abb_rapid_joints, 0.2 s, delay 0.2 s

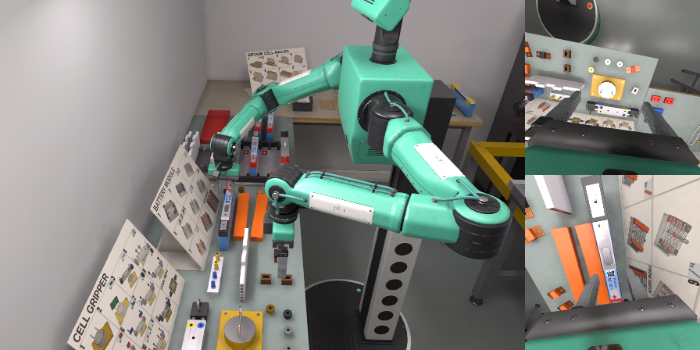R joints 60 19 -83 90 -119 88 -20, 553 -23 150, 1 -1 -100, 100 0 1, 48. L joints 87 102 -90 128 89 -87 26, 354 505 352, 0 0 -100, 0 100 0, 110. Torso joints 866. Base. Camera 388 1228 1056, 2 -84 -55, -100 -3 1
T_ROB_R: MoveAbsJ [60.4,19.2,-82.8,90.1,-118.5,87.5,-20.1], vmax, fine, tool0;
T_ROB_R: g_MoveTo 47.9;
T_ROB_L: MoveAbsJ [86.9,101.9,-89.8,127.5,88.7,-87.1,25.7], vmax, fine, tool0;
T_ROB_L: g_MoveTo 110.0;
Set_torso [866.0];
Set_base [0.0,0.0,0.0];

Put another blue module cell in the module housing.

T_ROB_R: MoveAbsJ [59.1,18.9,-83.8,89.2,-119.3,86.3,-20.2], vmax, fine, tool0;
